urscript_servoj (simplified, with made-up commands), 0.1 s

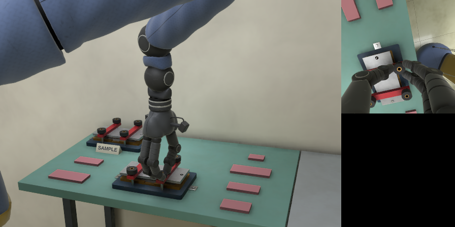R joints 113 24 -125 123 -58 4 -6, 604 -72 874, 0 0 -100, -99 -17 0, 19, tips 0 -21 176, 15 20 178, -15 21 178. Torso joints 667. Base. Camera -56 -875 1376, 62 72 -31, 75 -66 -2
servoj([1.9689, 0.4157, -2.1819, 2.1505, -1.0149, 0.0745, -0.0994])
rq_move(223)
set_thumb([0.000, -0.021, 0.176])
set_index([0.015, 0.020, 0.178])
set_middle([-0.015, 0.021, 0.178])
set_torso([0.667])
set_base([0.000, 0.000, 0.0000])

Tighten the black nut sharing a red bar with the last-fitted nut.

servoj([1.9504, 0.4271, -2.1582, 2.1481, -1.0389, 0.0702, 0.2501])
rq_move(250)
set_thumb([0.000, 0.003, 0.166])
set_index([0.015, 0.003, 0.171])
set_middle([-0.015, 0.005, 0.171])
set_torso([0.668])
set_base([0.000, 0.000, 0.0004])
